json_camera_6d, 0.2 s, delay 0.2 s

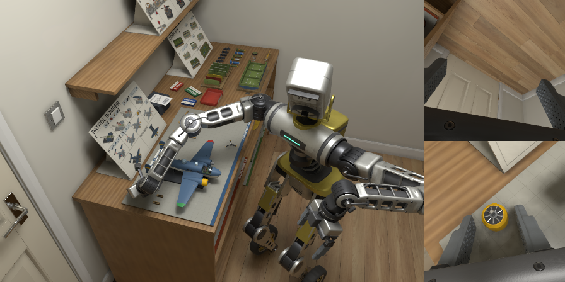R -337 209 1561, -45 18 87, 74 -47 48, 48. L 296 298 1082, -30 74 59, 18 66 -73, 110. Base. Camera 1228, -3 -74 -67
{"right": {"position": [-0.337, 0.209, 1.561], "rotation": [-0.496, -0.865, -0.073, 0.743, -0.467, 0.480], "gripper": 0.048}, "left": {"position": [0.296, 0.298, 1.082], "rotation": [0.936, 0.115, 0.332, 0.179, 0.657, -0.732], "gripper": 0.110}, "base": [0.000, 0.000, 0.000]}

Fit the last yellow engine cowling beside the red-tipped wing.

{"right": {"position": [-0.341, 0.211, 1.569], "rotation": [-0.497, -0.865, -0.073, 0.741, -0.467, 0.482], "gripper": 0.048}, "left": {"position": [0.296, 0.298, 1.082], "rotation": [0.936, 0.115, 0.332, 0.179, 0.657, -0.732], "gripper": 0.110}, "base": [0.000, 0.000, 0.000]}
